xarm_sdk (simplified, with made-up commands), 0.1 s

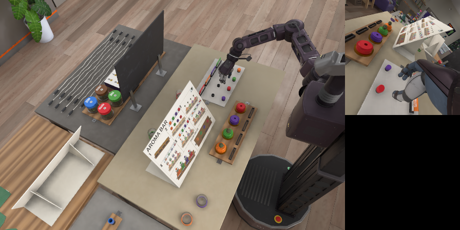R 471 -242 95, -1 0 -100, 35 94 0, 36, tips 13 15 105, 20 64 106, 6 63 105, -9 34 55, -18 32 51. Base. Camera 281 711 1201, 28 -47 -83, -91 -41 -8
arm.set_servo_cartesian([470.9, -241.5, 94.9, -179.8, -0.5, 159.7])
arm.set_gripper_position(380)
arm.move_thumb(12.7, 14.9, 104.6)
arm.move_index(20.0, 63.7, 105.6)
arm.move_middle(5.6, 63.2, 105.5)
arm.move_ring(-8.5, 34.3, 55.3)
arm.move_little(-18.1, 32.5, 50.5)
base.move(0.0, 0.0, 0.0)

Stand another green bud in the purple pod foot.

arm.set_servo_cartesian([489.7, -293.7, 89.3, -179.6, -0.2, 159.7])
arm.set_gripper_position(381)
arm.move_thumb(12.8, 14.7, 104.6)
arm.move_middle(5.6, 63.3, 105.5)
arm.move_ring(-8.6, 34.3, 54.7)
arm.move_little(-17.9, 32.4, 50.6)
base.move(-0.1, 0.1, 0.0)
